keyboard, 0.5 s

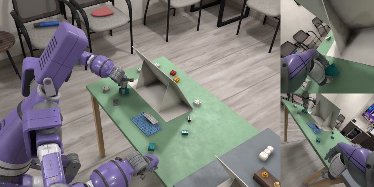R 20 1082 744, 0 100 0, 53 0 85, 36, tips 15 21 124, 24 73 126, 6 72 125, -10 40 66. L -108 1167 1402, 0 100 0, -9 0 -100, 26, tips 15 -26 124, 24 -66 125, 6 -66 125, -10 -40 64. Base. Camera 1913, 0 65 76, 100 1 0

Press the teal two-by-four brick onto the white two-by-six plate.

L> d41 r38 s64 e14 x15 index -1 2 0 middle 0 2 0 ring 0 0 -5
